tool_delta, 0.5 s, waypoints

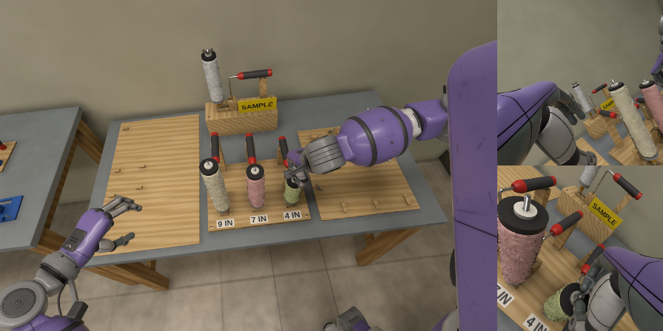R 100 665 381, 3 99 -16, -26 17 95, 7, tips 17 31 107, 18 63 108, 7 43 74, -10 40 66. L -299 549 215, 31 81 50, -20 57 -79, 51, tips 15 -14 124, 24 -80 125, 6 -79 125, -10 -40 66. Base. Camera 861, -5 84 55, 100 6 0

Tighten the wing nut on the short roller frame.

R498500499501490452495t507504498i499499499m500500499r500501499 L500500500t500500500r500500500 B500500500
